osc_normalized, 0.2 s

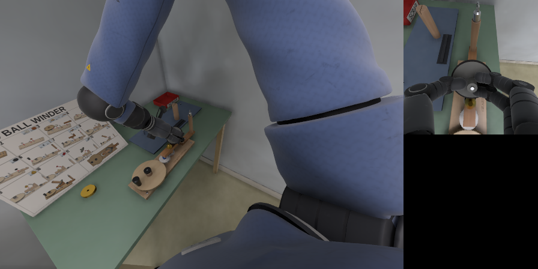R 598 -125 119, 30 -48 -82, -84 -54 0, 12, tips 0 -20 157, 15 16 159, -15 14 159. Base. Camera 128 -39 576, 63 -32 -70, -45 -89 0

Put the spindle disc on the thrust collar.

[0.000, 0.000, 0.000, 0.000, 0.000, 0.000, 0.69, 0.000, -0.007, -0.001, 0.000, 0.015, -0.001, 0.000, 0.025, -0.001, 0.000, 0.000, 0.000]
